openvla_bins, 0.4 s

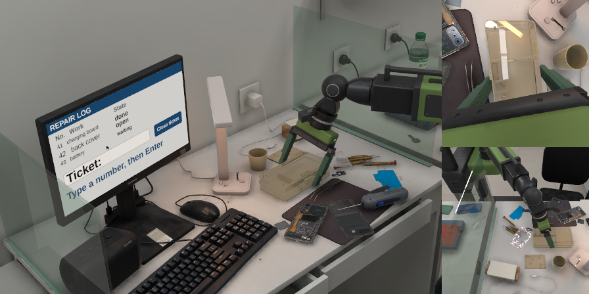R 218 66 1849, -32 86 39, -74 -49 47, 106. Camera 1010, -5 -87 -49

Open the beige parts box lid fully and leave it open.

128 128 128 128 128 128 244
